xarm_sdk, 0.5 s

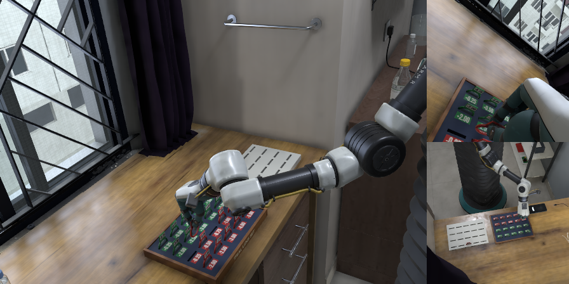R 605 -282 867, 5 -5 -100, 68 -73 7, 0, tips 15 37 124, 17 51 125, 6 44 66, -10 41 59, -22 40 54. Base. Camera 620 499 1531, -10 -86 -50, -98 16 -9
arm.set_servo_cartesian([605.4, -281.6, 867.3, 176.0, -0.2, 43.0])
arm.set_gripper_position(0)
arm.move_thumb(15.0, 36.9, 124.2)
arm.move_index(16.6, 51.0, 125.5)
arm.move_middle(6.1, 43.7, 66.3)
arm.move_ring(-9.8, 40.9, 59.0)
arm.move_little(-21.6, 40.3, 53.6)
base.move(0.0, 0.0, 0.0)

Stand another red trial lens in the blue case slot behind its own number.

arm.set_servo_cartesian([619.8, -256.1, 828.0, 176.0, -0.3, 43.0])
arm.move_thumb(15.8, 42.2, 122.6)
arm.move_index(17.4, 44.7, 123.8)
arm.move_middle(6.1, 43.7, 66.2)
arm.move_ring(-9.9, 40.6, 59.6)
arm.move_little(-21.3, 40.3, 53.5)
base.move(0.1, 0.2, 0.0)
